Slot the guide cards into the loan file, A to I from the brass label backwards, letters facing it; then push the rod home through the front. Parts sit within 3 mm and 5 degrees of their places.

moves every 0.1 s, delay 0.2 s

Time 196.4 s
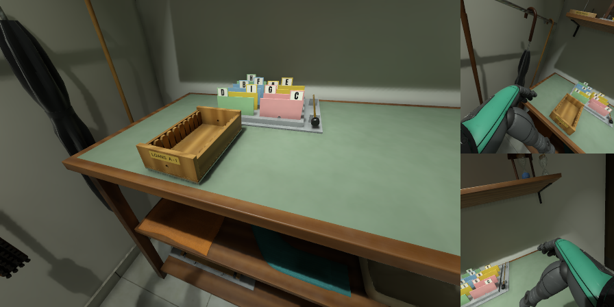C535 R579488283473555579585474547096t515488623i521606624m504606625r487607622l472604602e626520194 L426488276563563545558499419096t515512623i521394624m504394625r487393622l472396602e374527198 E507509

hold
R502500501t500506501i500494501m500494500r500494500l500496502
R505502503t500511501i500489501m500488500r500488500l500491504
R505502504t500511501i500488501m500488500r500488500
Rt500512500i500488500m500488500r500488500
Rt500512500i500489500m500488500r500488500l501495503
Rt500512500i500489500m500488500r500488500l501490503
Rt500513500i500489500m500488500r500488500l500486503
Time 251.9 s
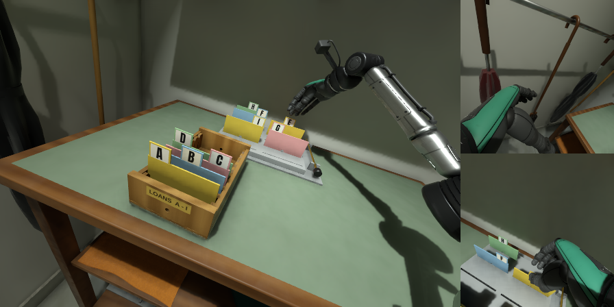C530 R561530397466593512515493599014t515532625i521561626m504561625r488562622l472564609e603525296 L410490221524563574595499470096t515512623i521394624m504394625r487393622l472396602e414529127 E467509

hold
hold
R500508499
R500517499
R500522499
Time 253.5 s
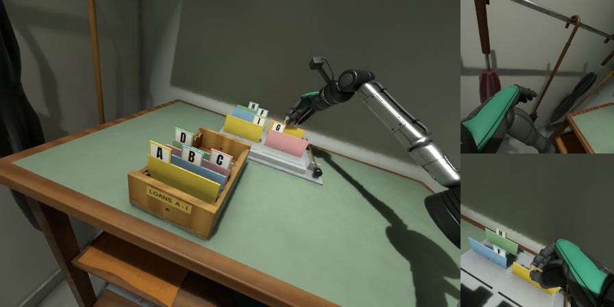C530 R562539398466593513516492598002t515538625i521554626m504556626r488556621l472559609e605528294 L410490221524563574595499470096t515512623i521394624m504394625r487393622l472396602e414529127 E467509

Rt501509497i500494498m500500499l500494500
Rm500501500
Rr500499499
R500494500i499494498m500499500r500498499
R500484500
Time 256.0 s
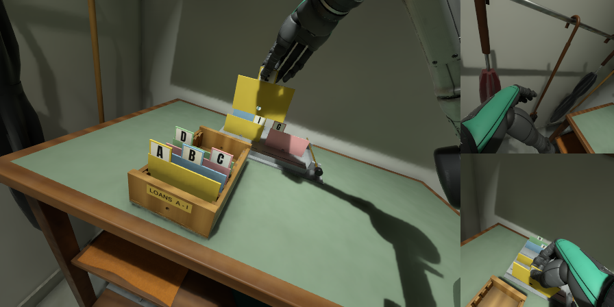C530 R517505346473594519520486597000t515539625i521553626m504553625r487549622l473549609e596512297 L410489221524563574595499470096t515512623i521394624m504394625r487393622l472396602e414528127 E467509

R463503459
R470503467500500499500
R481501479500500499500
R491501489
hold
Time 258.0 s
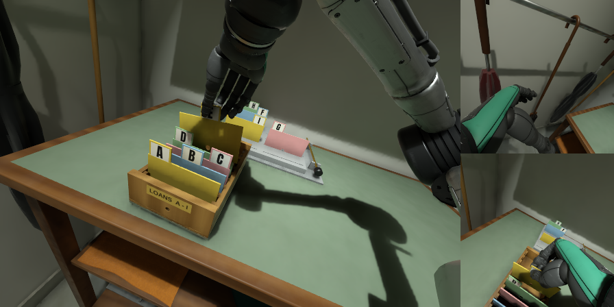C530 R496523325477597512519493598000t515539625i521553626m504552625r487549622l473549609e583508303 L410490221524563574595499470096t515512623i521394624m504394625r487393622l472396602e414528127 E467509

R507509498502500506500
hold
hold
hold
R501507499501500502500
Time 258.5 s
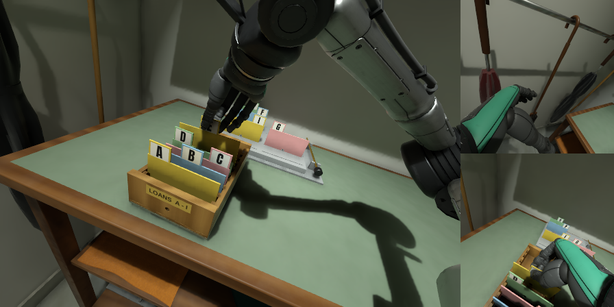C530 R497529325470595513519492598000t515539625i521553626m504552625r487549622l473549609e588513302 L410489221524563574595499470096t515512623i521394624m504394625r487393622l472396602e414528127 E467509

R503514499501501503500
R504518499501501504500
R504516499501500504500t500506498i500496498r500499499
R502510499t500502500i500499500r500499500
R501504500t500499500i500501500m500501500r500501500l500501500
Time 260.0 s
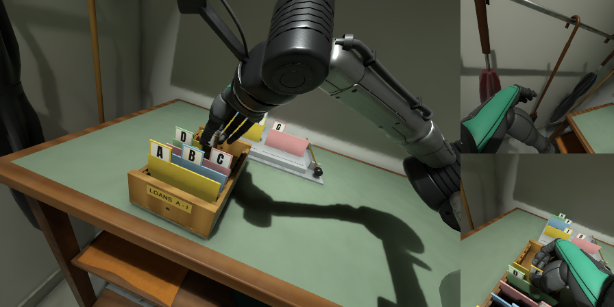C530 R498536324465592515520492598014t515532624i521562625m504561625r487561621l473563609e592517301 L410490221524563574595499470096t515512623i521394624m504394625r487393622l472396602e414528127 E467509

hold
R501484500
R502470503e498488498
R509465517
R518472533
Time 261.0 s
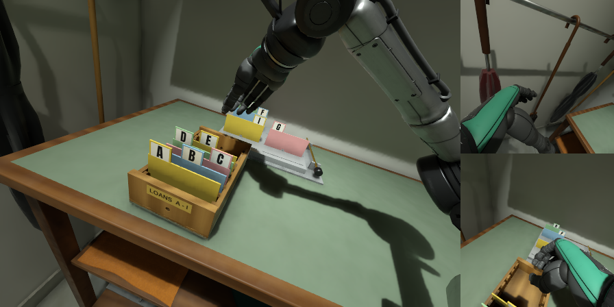C530 R505524338465593514519492598015t515531624i521562625m504562625r487562622l473564609e596517299 L410490221524563574595499470096t515512623i521394624m504394625r487393622l472396602e414528127 E467509

R529502554e505503497
R529502554501499500500
R528502554
R528504555500500499500
R528505554500500499500
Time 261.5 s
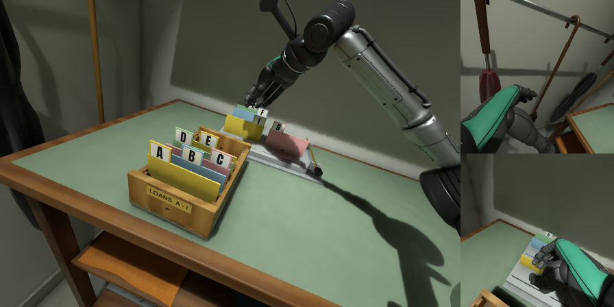C530 R518524365465593514517492598015t515531624i521562625m504562625r487562622l473564609e599521297 L410490221524563574595499470096t515512623i521394624m504394625r487393622l472396602e414528127 E467509

R528507554
R527509551e485498510
R522510543501500500500e485498509
R516509532e488498506
R508506517
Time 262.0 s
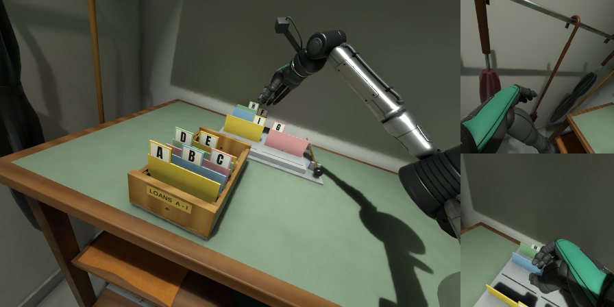C530 R533528395466593512516493598015t515531624i521562625m504562625r487562622l473564609e593521302 L410490221524563574595499470096t515512623i521394624m504394625r487393622l472396602e414528127 E467509

hold
hold
hold
hold
hold
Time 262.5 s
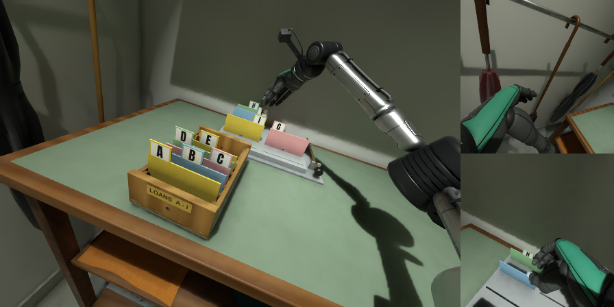C530 R538530403465593513516492598015t515531624i521562625m504562625r487562622l473565609e589520303 L410489221524563574595499470096t515512623i521394624m504394625r487393622l472396602e414528127 E467509

R499508502
R498516503500499500500
R498521502
R499519501
R500512500
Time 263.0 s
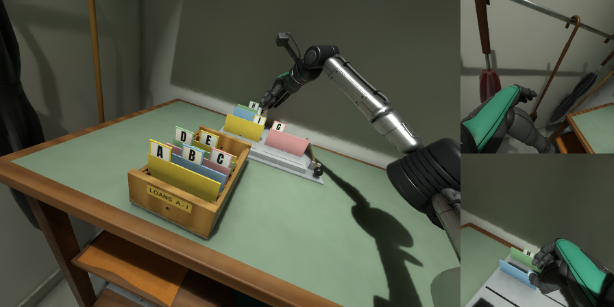C530 R537533404465593513516492598015t515531624i521562625m504562625r487562622l473565609e590521304 L410489221524563574595499470096t515512623i521394624m504394625r487393622l472396602e414528127 E467509

hold
hold
Rt500503500i500497500m500498500r500497500l500498500
Rt500505500i500495500m500496500r500495500l500495500
Ri500495500r500495500
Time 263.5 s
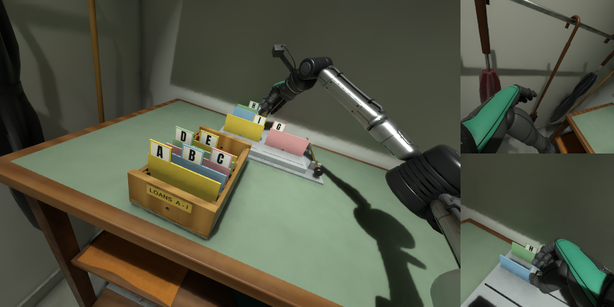C530 R537538404465593513515492599015t515531624i521562625m504562625r487562622l473564609e591523303 L410489221524563574595499470096t515512623i521394624m504394625r487393622l472396602e414528127 E467509

Rt500504500i500495500m500496500r500495500l500495500
Rt500504500i500495500m500496500r500495500l500495500
Rt500504500i500495500m500496500r500495500l500495500
Rt500504500i500495500m500496500r500496500l500495500
Rt500499500i500499499m500496500
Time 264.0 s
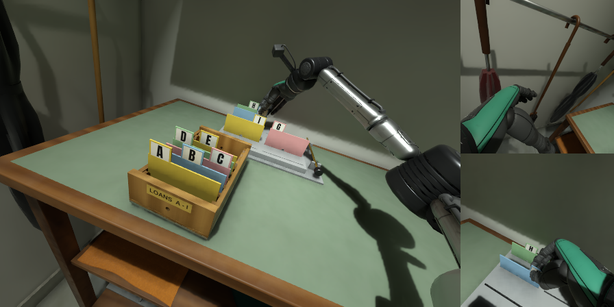C531 R537538404465593513515492599002t515538624i521555626m504556625r487554622l472557609e591523303 L410489221524563574595499470096t515512623i521394624m504394625r487393622l472396602e414528127 E467509

Rt500503499i499497499m500501500r500496500l500495500
Rt501508497i499495497m500500499
Rt501509497i499495498
hold
Rr501498499
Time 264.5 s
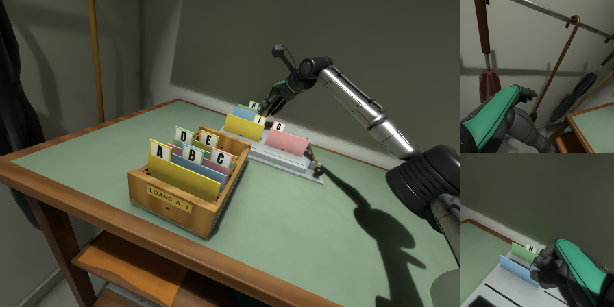C531 R537538404465593513515492599000t515539624i521553626m504554624r487550622l472550609e591523303 L410489221524563574595499470096t515512623i521394624m504394625r487393622l472396602e414528127 E467509

Rr501497499
hold
Rt500507498r500498499
R500494499
R500484499
R500470500
R500457499
R497450492501500500500
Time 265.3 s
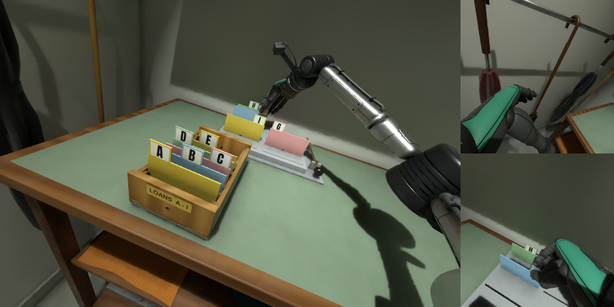C531 R537536404465593513515492599000t515539624i521553626m504553624r487550622l472550609e590522303 L410489221524563574595499470096t515512623i521394624m504394625r487393622l472396602e414528127 E467509

R493449481502501500500e495480498
R488458467503501501500e510488492
R484470454503502502500e522496487
R481483446503502503500e527504486
R480487443504502503500
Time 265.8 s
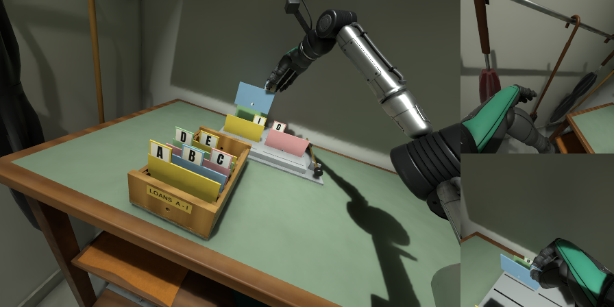C530 R535516400465593515516491598000t515539624i521553626m504553624r487549622l472550609e588515303 L410490221524563574595499470096t515512623i521394624m504394625r487393622l472396602e414528127 E467509

R479489442504501503500
R479490441503501503500
R479492441503501503500
R479493442502501502500
R479496442502500502500e504496495
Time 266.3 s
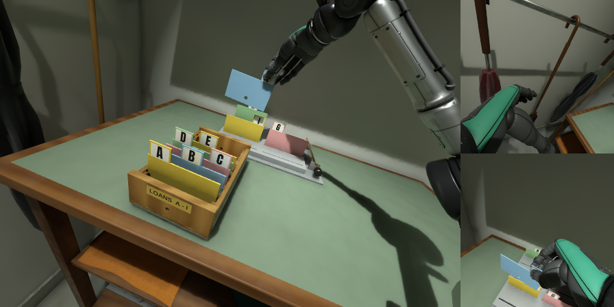C530 R525507370461589523520484597000t515539624i521553626m504553624r487549622l472550609e599517297 L410490221524563574595499470096t515512623i521394624m504394625r487393622l472396602e414528127 E467509

R478499441501500501500e502493496
R479504441e500492497
R479506442
R481508448
R484507458
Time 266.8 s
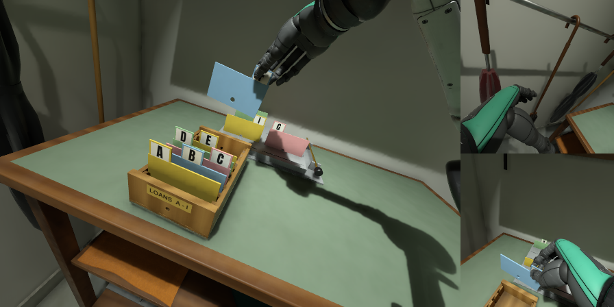C530 R515505341459587528522480595000t515539624i521553626m504553624r487549622l472550609e601515294 L410489221524563574595499470096t515512623i521394624m504394625r487393622l472396602e414528127 E467509

R489505472
R495502487
hold
R500501500500500501500
R500500500
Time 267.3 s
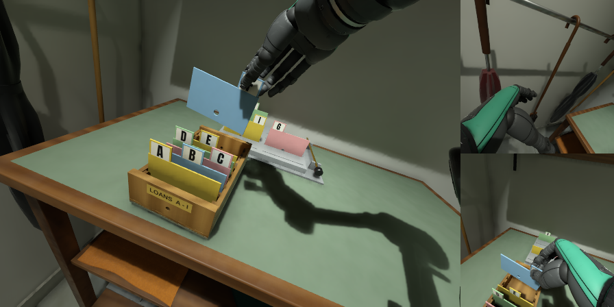C531 R509508323460587528522480595000t515539624i521553626m504553624r487549622l472550609e598512295 L410489221524563574595499470096t515512623i521394624m504394625r487393622l472396602e414528127 E467509

R500500500500500500500
R501501500
R502508501499499501500
R504517502498498502500
R505523503497498503500
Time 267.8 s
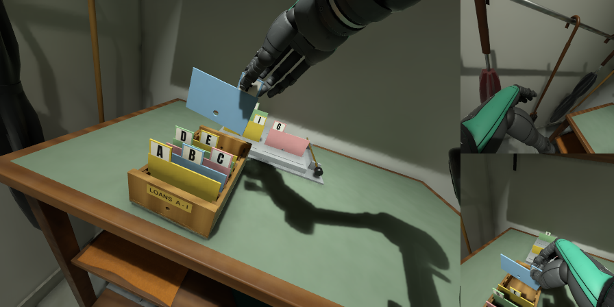C531 R509508323459587527522480595000t515539624i521553626m504553624r487549622l472550609e599512295 L410489221524563574595499470096t515512623i521394624m504394625r487393622l472396602e414528127 E467509

R505525503497498503500
R504524504497499502500
R504521504497499502500
R503517502497500501500t499506498i500495499r501497499
R502514500
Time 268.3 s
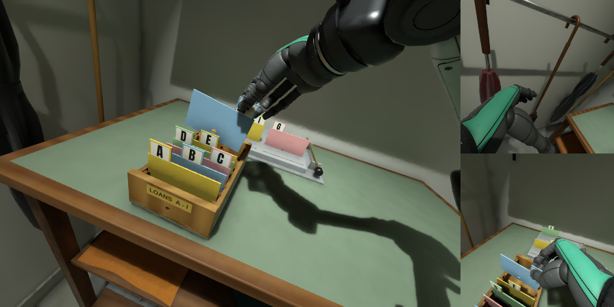C531 R511517324455586523520485597000t515539624i521553626m504553624r487549622l472550609e605519292 L410489221524563574595499470096t515512623i521394624m504394625r487393622l472396602e414528127 E467509

R503513498
R503512499500500499500
R500512500499500496500
R495512502498500493500
R494508501498500494500
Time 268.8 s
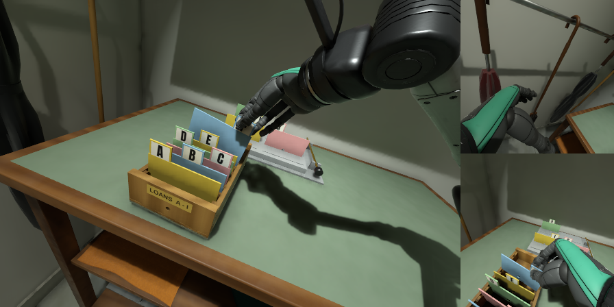C531 R512526325454587520520488597000t515539624i521553626m504553624r488548622l472550609e608523290 L410489221524563574595499470096t515512623i521394624m504394625r487393622l472396602e414528127 E467509

hold
hold
hold
hold
R498506501499500498500
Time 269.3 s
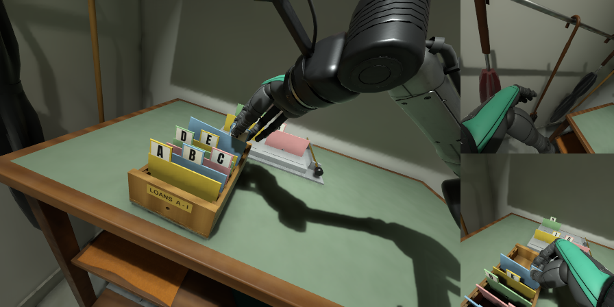C531 R511530325460590518519489597000t515539624i521553626m504553624r488548622l472550609e605522293 L410489221524563574595499470096t515512623i521394624m504394625r487393622l472396602e414528127 E467509

R496512502499500495500e494496504
R495516502498500494500e493495505
R496514501498500495500t500505498i500496498r500499499
R498509500499500497500t500502499i500499499r500499500
R499504500t500499500i500501500m500501500r500501500l500501500
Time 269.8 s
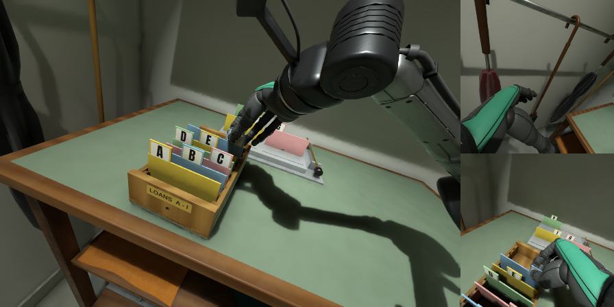C530 R510534326465592517519489598000t515539624i521553626m504553624r488548622l472550609e604521294 L410489221524563574595499470096t515512623i521394624m504394625r487393622l472396602e414528127 E467509

Rt500499500i500502500m500502500r500502500l500502500
Rt500498500i500502500m500503500r500503500l500503500
Rt500498500i500503500m500503500r500503500l500503500
Rt500495500i500507500m500506500r500507500l500505500
Ri500507500m500505501r500508499l500511500
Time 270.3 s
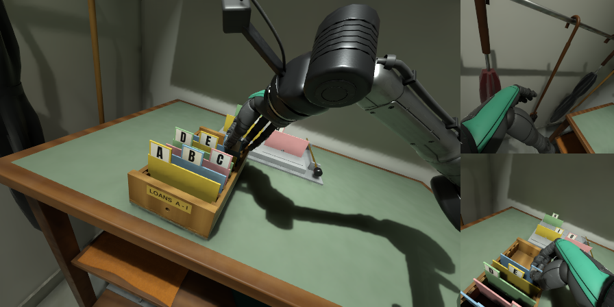C530 R509537326467593516518489598002t515537624i521555626m504554624r488550622l472551609e603521295 L410490221524563574595499470096t515512623i521394624m504394625r487393622l472396602e414528127 E467509

Rm500504501r500509500
Ri500502500m500502501r500507500
Rl500503500
hold
hold
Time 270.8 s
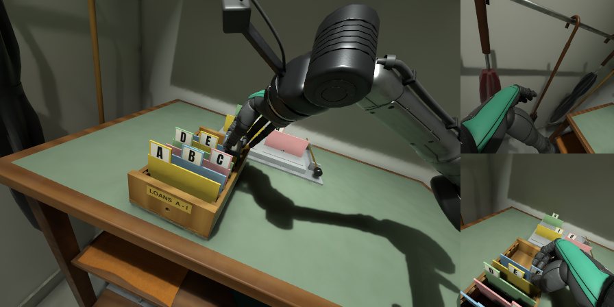C530 R509537326467593516518489598014t515532624i521562626m504561625r488560621l472562609e603521295 L410490221524563574595499470096t515512623i521394624m504394625r487393622l472396602e414528127 E467509

R500485500
R502471503
R511466514
R522472527499499499500
R532484539
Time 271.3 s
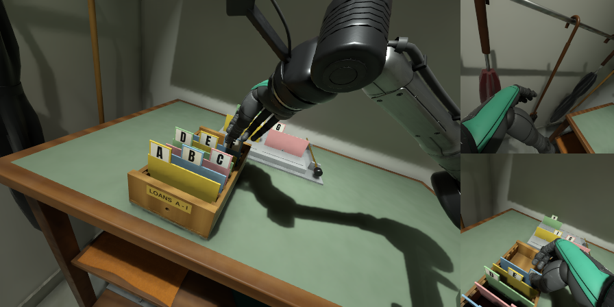C530 R509531326467593516518489598015t515532624i521562626m504561625r488563622l472564609e601519295 L410490221524563574595499470096t515512623i521394624m504394625r487393622l472396602e414528127 E467509

R536495545499499499500
R537503547
R537503547499500500500
R537503546499500500500
R537504546500499499500
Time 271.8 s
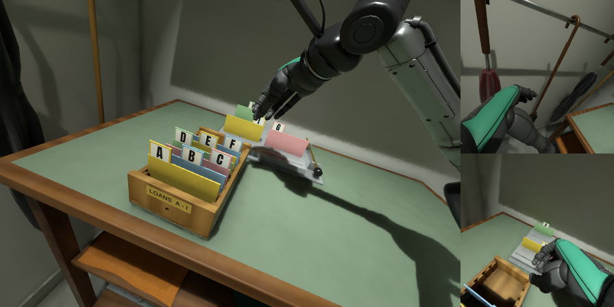C530 R523524345469594514517491598015t515532624i521562626m504561625r488563622l472564609e607523291 L410490221524563574595499470096t515512623i521394624m504394625r487393622l472396602e414528127 E467509

R536507546500499499500
R535510544
R528512536
R521511526
R511507513
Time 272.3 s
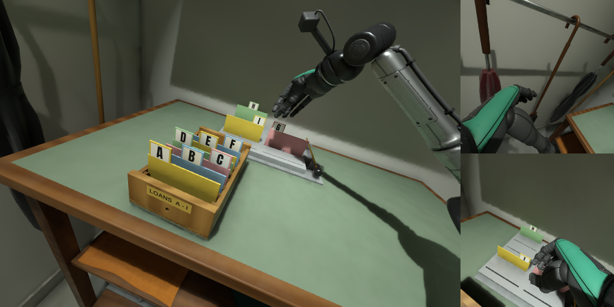C530 R541527368469594511515493599015t515532624i521562626m504561625r488563622l472564609e609527289 L410490221524563574595499470096t515512623i521394624m504394625r487393622l472396602e414528127 E467509

hold
R500500500
hold
hold
R498508500
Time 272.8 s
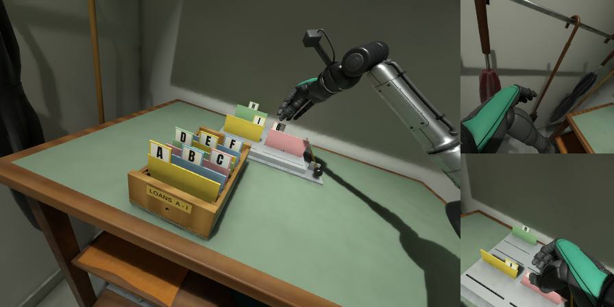C530 R547530375469594512515493599015t515532624i521562626m504561625r488563622l472564609e610528289 L410490221524563574595499470096t515512623i521394624m504394625r487393622l472396602e414528127 E467509

R496516500
R497521500
R498518500
R500512500
hold
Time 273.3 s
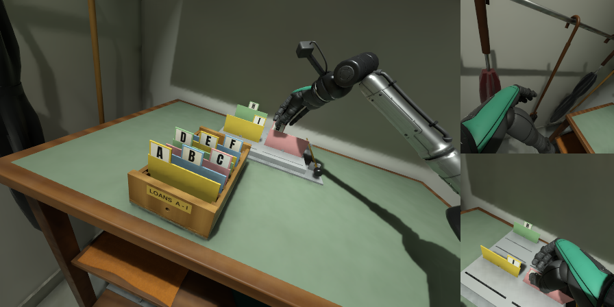C530 R545537375469594512515493599015t515532624i521562626m504561625r488563622l472564609e611529288 L410490221524563574595499470096t515512623i521394624m504394625r487393622l472396602e414528127 E467509

hold
Rt500503500i500496500m500497500r500497500l500497500
Rt500505500i500494500m500495500r500495500l500495500
Rt500505500i500494500m500495500r500495500l500495500
Rt500505500i500493499m500495500r500495500l500495500
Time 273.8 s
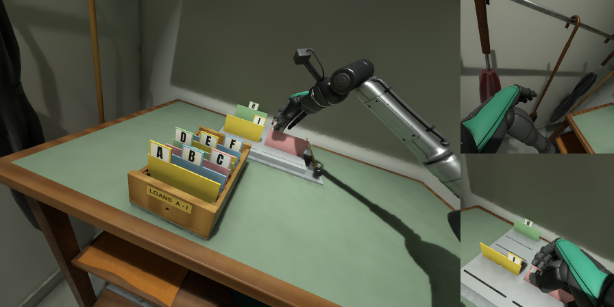C530 R545539375469594512515493599012t515533624i521561626m504560625r488562622l472563609e612530287 L410490221524563574595499470096t515512623i521394624m504394625r487393622l472396602e414528127 E467509

Rt500504500i500493499m500495500r500495500l500495500
Rt500504500m500495500r500495500l500495500
Rt500501500i500499500m500500499r500493500l500494500
Rt501506498i499498499m500500499
Rt501507497i499497498
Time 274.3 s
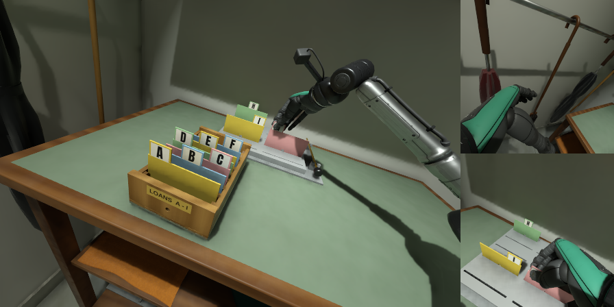C530 R545539375469594512515493599000t515538625i521553626m504552625r487554622l472555609e612530288 L410490221524563574595499470096t515512623i521394624m504394625r487393622l472396602e414528127 E467509

Rt501508497i499495498m500498500l500498500
Rr500498499l500498500
hold
Rt500507498
hold
R500494499
R500485499
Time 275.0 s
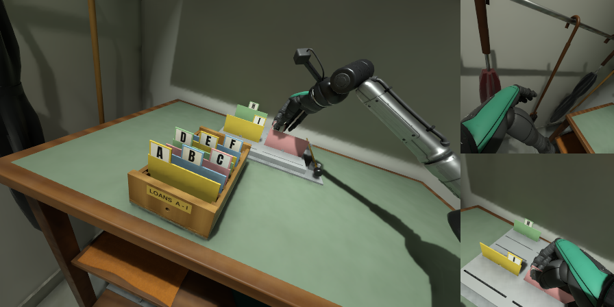C530 R545539375469594512515493599000t515539624i521553625m504552625r487550622l472549609e612530288 L410490221524563574595499470096t515512623i521394624m504394625r487393622l472396602e414528127 E467509

R500471499
R500460500
R500450500
R500445499
R496443496e479476513
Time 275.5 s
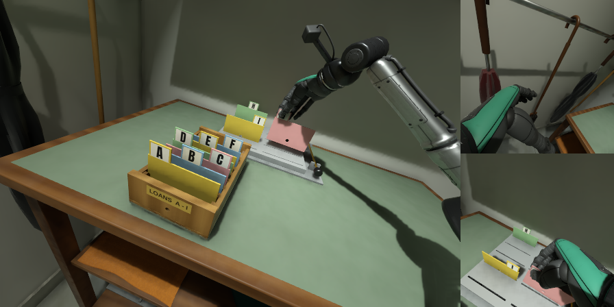C530 R545526375469594512516493599000t515539624i521553625m504552625r487550622l472549609e609527290 L410490221524563574595499470096t515512623i521394624m504394625r487393622l472396602e414528127 E467509

R490446492501501499500
R478458484502502497500
R464479475503502495500
R454495468503502494500
R451503465503503494500
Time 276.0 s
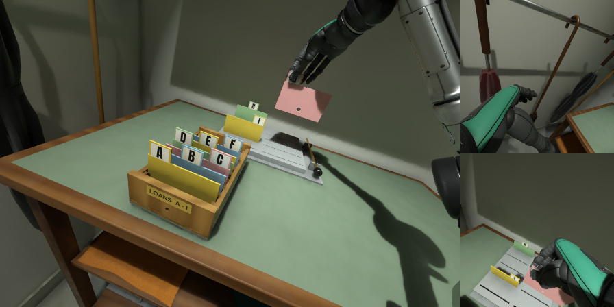C530 R540502371471595514517491598000t515539624i521553625m504552625r487550622l472549609e599517297 L410490221524563574595499470096t515512623i521394624m504394625r487393622l472396602e414528127 E467509

R450504465503503495500e481489508
R450504465503502495500e478486508
R451505466502501495500e474486509
R451506466501501496500e471486509
R452509466501501498500e468486508
